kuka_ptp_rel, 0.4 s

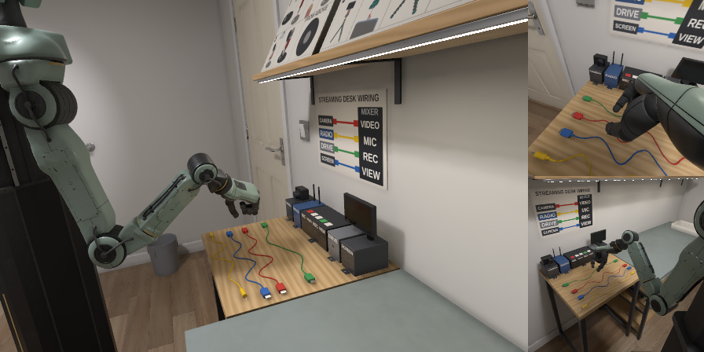R joints -32 6 125 29 -94 10, 392 368 133, -32 34 -88, 73 69 0, 14, tips 20 33 149, 21 80 150, 8 52 90, -13 48 80. Torso joints 620. Base. Camera 939 -498 504, -45 86 -24, 89 44 -10

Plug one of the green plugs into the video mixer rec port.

PTP_REL {A1 0.00, A2 -0.06, A3 -0.08, A4 0.00, A5 0.12, A6 -0.07}
GRIP(14.3)
SET_torso({t1 -35.4})
